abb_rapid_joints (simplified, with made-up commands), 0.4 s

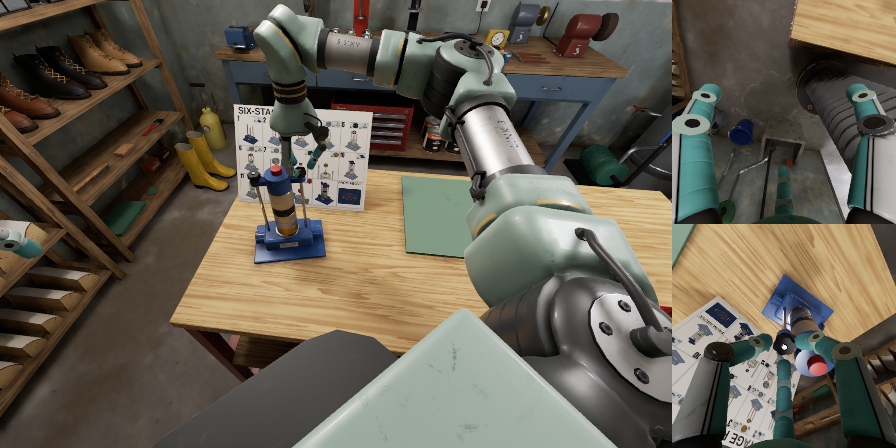R joints 100 41 -92 84 -122 117 118, 557 -269 272, 0 0 -100, 41 91 0, 31, tips 0 -24 147, 20 12 146, -20 12 147. L joints 119 44 -93 106 -109 125 -70, 438 215 395, 0 0 -100, 0 -100 0, 142, tips 0 82 147, 71 -41 147, -71 -41 147. Torso joints 427. Base. Head -35 48. Camera 91 -45 641, 55 -38 -74, -57 -82 0
T_ROB_R: MoveAbsJ [100.2,41.3,-92.5,84.3,-122.2,116.9,118.3], v10, fine, tool0;
T_ROB_R: g_MoveTo 30.8;
T_ROB_R: Set_thumb [0.0,-23.7,146.9];
T_ROB_R: Set_index [20.4,11.6,146.4];
T_ROB_R: Set_middle [-19.9,11.5,146.6];
T_ROB_L: MoveAbsJ [119.4,43.7,-93.1,106.0,-108.7,125.1,-69.9], v10, fine, tool0;
T_ROB_L: g_MoveTo 142.1;
T_ROB_L: Set_thumb [0.0,82.0,146.6];
T_ROB_L: Set_index [71.1,-41.0,146.5];
T_ROB_L: Set_middle [-71.1,-41.0,146.5];
Set_torso [427.2];
Set_base [0.0,0.0,0.0];
Set_head [-34.7,47.9];

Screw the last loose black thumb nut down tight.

T_ROB_R: MoveAbsJ [104.7,41.0,-100.0,84.4,-115.0,110.3,54.9], v80, fine, tool0;
T_ROB_R: g_MoveTo 31.7;
T_ROB_R: Set_index [20.5,12.1,146.3];
T_ROB_R: Set_middle [-20.2,11.5,146.5];
T_ROB_L: MoveAbsJ [119.4,43.7,-93.1,105.9,-108.7,125.1,-69.9], v10, fine, tool0;
Set_base [0.0,0.1,0.0];
